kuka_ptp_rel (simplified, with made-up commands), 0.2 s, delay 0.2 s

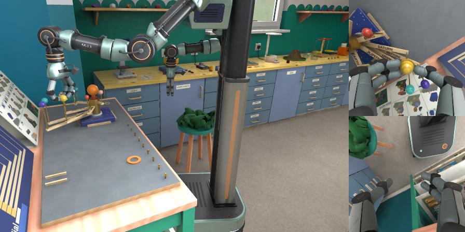R joints -46 4 130 1 -84 -80, 174 -255 46, 0 -3 -100, 13 99 -3, 60, tips 0 -39 146, 12 38 146, -12 38 146. L joints 39 -2 63 -2 -102 -106, 613 222 163, 1 0 -100, 28 96 0, 23, tips 0 21 129, 12 -20 131, -12 -18 130. Torso joints 798. Base. Camera 231 1138 477, -5 -92 -39, -100 5 1

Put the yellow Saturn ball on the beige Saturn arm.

R: GRIP(59.8)
L: PTP_REL {A1 -0.08, A2 0.09, A3 0.04, A4 0.07, A5 0.05, A6 -0.04}
L: GRIP(8.2)
